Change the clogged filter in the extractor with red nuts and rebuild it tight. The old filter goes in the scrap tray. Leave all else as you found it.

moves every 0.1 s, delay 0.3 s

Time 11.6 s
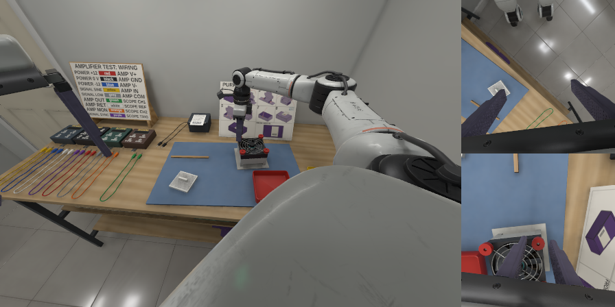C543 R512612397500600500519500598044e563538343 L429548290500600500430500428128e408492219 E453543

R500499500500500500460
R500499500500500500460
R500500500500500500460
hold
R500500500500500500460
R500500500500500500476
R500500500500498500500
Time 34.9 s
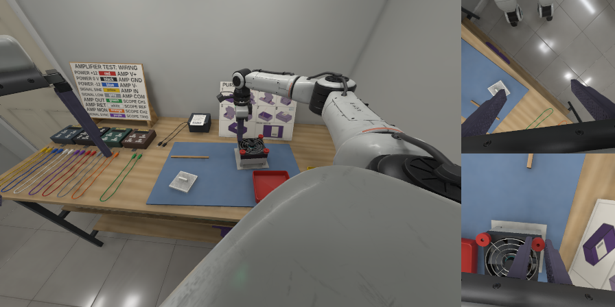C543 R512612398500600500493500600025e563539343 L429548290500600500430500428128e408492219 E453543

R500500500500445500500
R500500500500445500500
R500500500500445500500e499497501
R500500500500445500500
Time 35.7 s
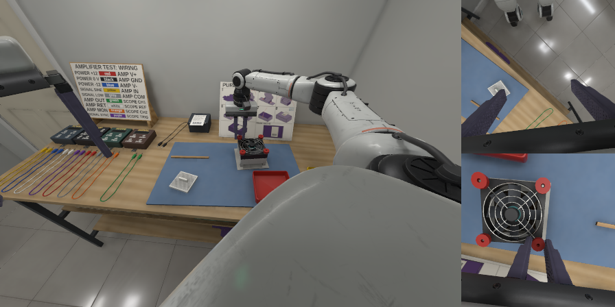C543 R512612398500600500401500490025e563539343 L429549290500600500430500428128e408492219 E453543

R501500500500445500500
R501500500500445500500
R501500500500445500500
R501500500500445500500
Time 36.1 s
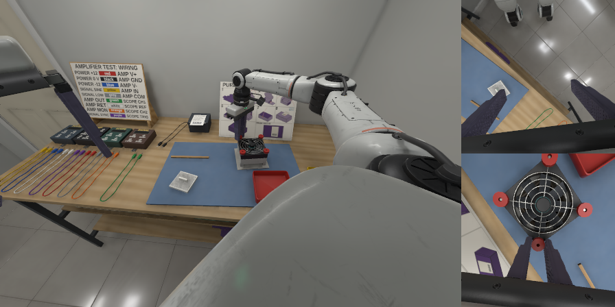C543 R512612398500600500440500420025e563539343 L429549290500600500430500428128e408492219 E453543

R501500500500445500500
R501500500500446500500e501496500
R501500500500446500500
R501500500500445500500
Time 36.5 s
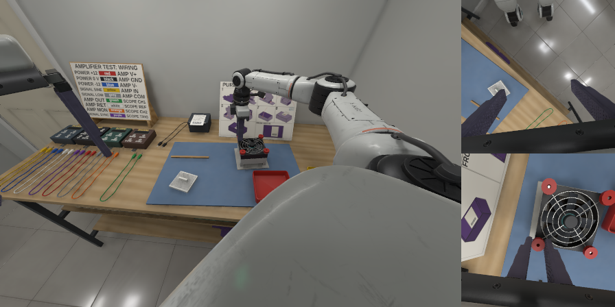C543 R512612398500600500520500402025e563539343 L429548290500600500430500428128e408492219 E453543

R501500500500445500500
R501500500500445500500
R501500500500446500500
R501500500500453500500
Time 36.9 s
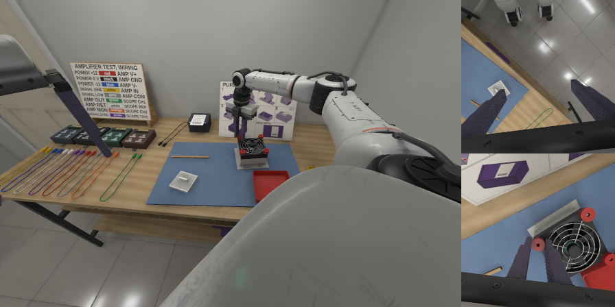C543 R512612398500600500586500448025e563539343 L429548290500600500430500428128e408492219 E453543

R500500500500463500510e500497500
R500500500500479500500
R500500500500493500500
hold
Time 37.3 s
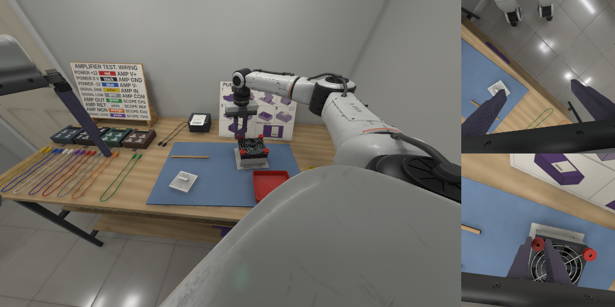C543 R512612397500600500598500520025e563539343 L429548290500600500430500428128e408492219 E453543

hold
hold
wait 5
R499500500500515500500
R499500500500531500500
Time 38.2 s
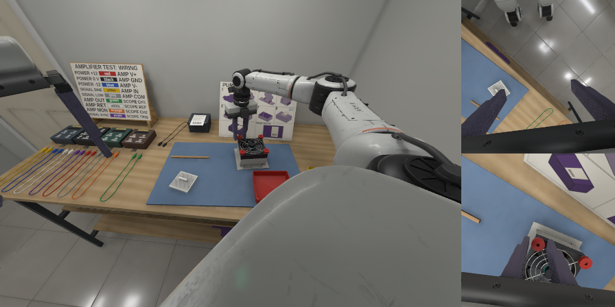C543 R512612397500600500595500532035e563539343 L429549290500600500430500428128e408492219 E453543

R500500500500543500500
R501500500500551500500
R501500500500554500500e501499500
R500500500500555500500
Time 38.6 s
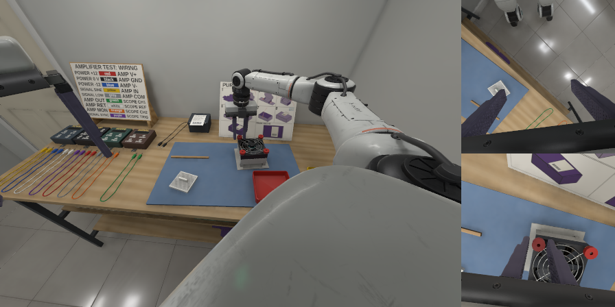C543 R511612398500600500600500501035e562539343 L429549290500600500430500428128e408492219 E453543

R499499500500555500500
R500500500500554500500e499498501
R500500500500554500500
R500500500500555500500
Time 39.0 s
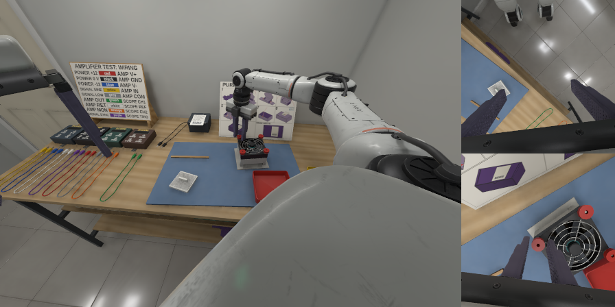C543 R512612398500600500569500428035e563539343 L429548290500600500430500428128e408492219 E453543

R500500500500555500500
R500500500500555500500e499498501
R500500499499555500500
R500500500500555500500
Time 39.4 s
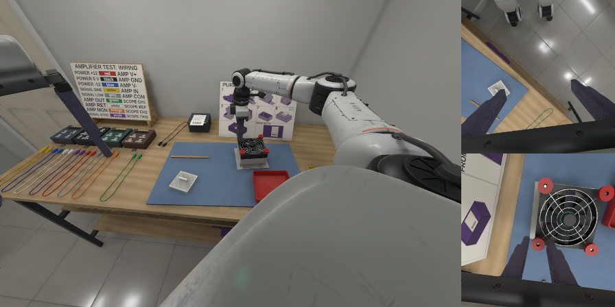C543 R511612398500600500493500400035e563539343 L429548290500600500430500428128e408492219 E453543

R500500500500554500500
R500500500500554500500
R500500500500555500500e499497501
R500500500500555500500
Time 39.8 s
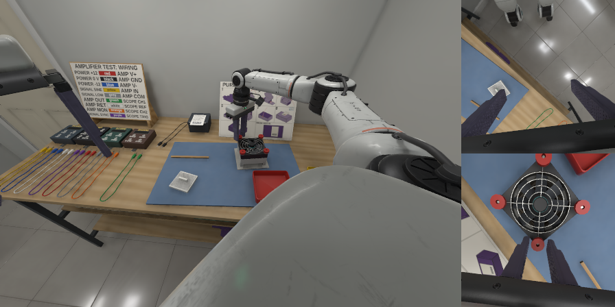C543 R511612398500600500416500446035e563539343 L429548290500600500430500428128e408492219 E453543

R500500500500555501500
R500501500500555501500
R500500500500555500500
R500500500500555500500e499498501
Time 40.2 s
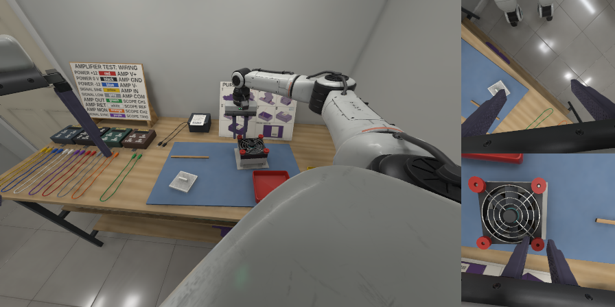C543 R511612398500600500401500517035e562538343 L429548290500600500430500428128e408492219 E453543

R500500500500554500500
R500499500500553500500
R500500500500547500500
R500500500500537500500
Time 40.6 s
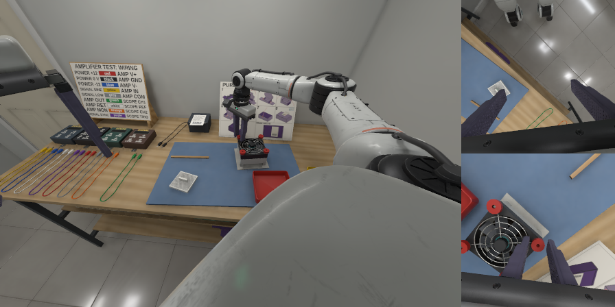C543 R511612398500600500446500584035e563539343 L429548290500600500430500428128e408492219 E453543

R500500500500521500500
hold
hold
R500500500500500500465
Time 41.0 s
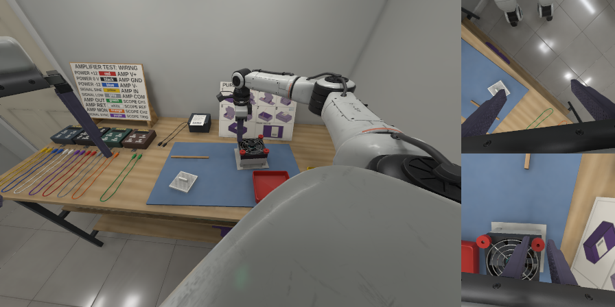C543 R511612398500600500507500600035e563539343 L429549290500600500430500428128e408492219 E453543

hold
hold
hold
hold
hold
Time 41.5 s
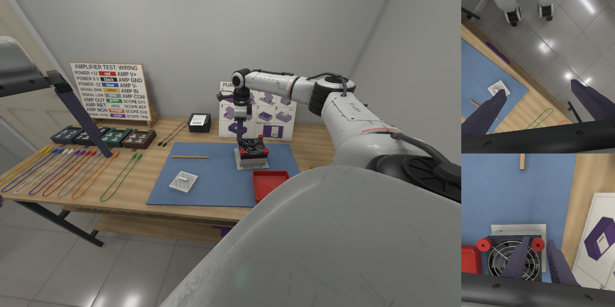C543 R511612398500600500509500600027e562539343 L429549290500600500430500428128e408492219 E453543

R500500500500497500500
R500500500500485500500e501495500
R500500500500470500500
R500500500500457500500
R500500500500449500500
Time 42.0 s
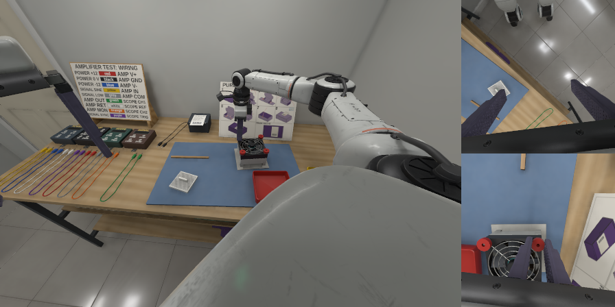C543 R511612398500600500507500600023e563539343 L429549290500600500430500428128e408492219 E453543

R500500500500446500500
R500500500500446500500
R500500500500445500500e501497500
R500500500500445500500
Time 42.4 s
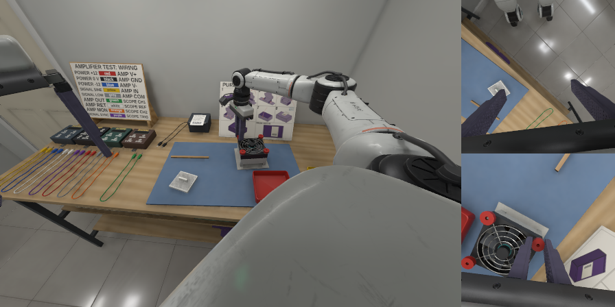C543 R511612398500600500450500586023e563538343 L429548290500600500430500428128e408492219 E453543

R500500500500445500500
R500500500500445500500
R500500500500445500500
R500500500500446500500
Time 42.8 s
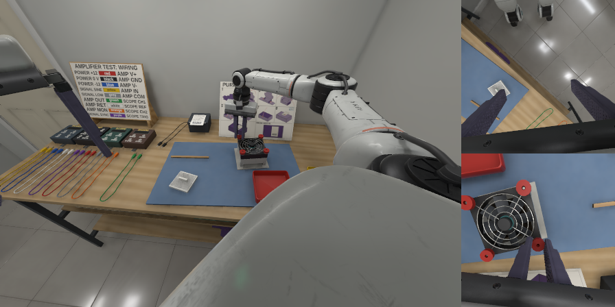C543 R512612398500600500402500521023e563538343 L429548290500600500430500428128e408492219 E453543

R500500500500446500500e499498501
R500500500500445500500
R499500500500445500500
R499500500500445500500
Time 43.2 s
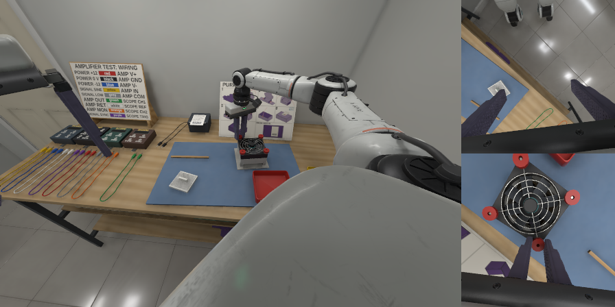C543 R512612398500600500419500442023e563539343 L429548290500600500430500428128e408492219 E453543

R499500500500445500500e500497500
R499500500500445500500
R499500500500445500500
R499500500500445500500
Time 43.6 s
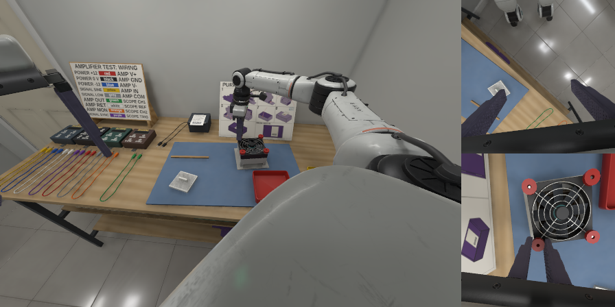C543 R512612398500600500488500401023e563539343 L429548290500600500430500428128e408492219 E453543

R500500500500445500500
R500499499500445500500
R500499499500445500500e501498500
R499498499500447500500
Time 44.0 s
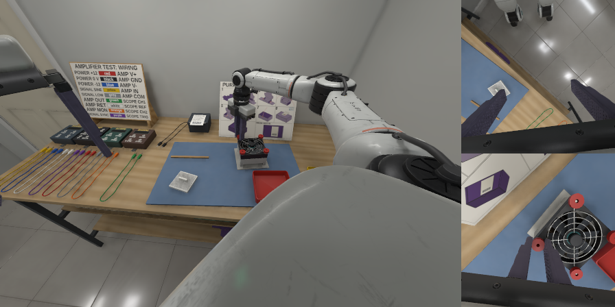C543 R512612398500600500566500425023e562539343 L429548290500600500430500428128e408492219 E453543

R500498500500454500500
R500499500500463500500
R500500500500479500500
R500500500500493500500
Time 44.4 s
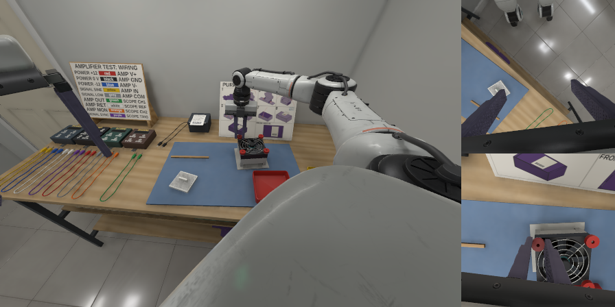C543 R512611397500600500600500506023e563539343 L429548290500600500430500428128e408492219 E453543

hold
hold
R500494500500521500500
R500487500500542500500e500494501
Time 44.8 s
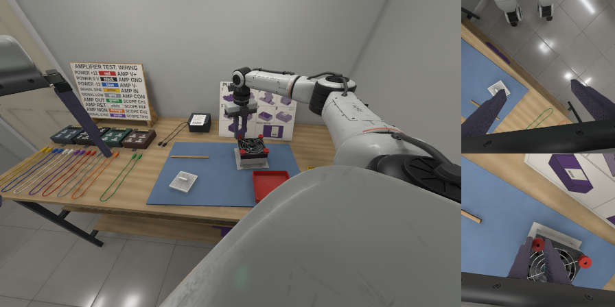C543 R511611398500600500595500532023e563539343 L429548290500600500430500428128e408492219 E453543

R498484499500549500500e500492501
R496484499500548500500e497494501
R489487498500548500500e492495502
R482491497499549500500
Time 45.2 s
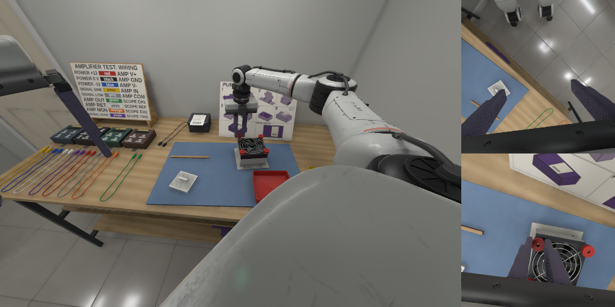C543 R511608398500600500600500502023e563538343 L429548290500600500430500428128e408492219 E453543

R477496497500549500500
R477502497500549500500
R479509496500549500500
R483516497500549500500e487504502
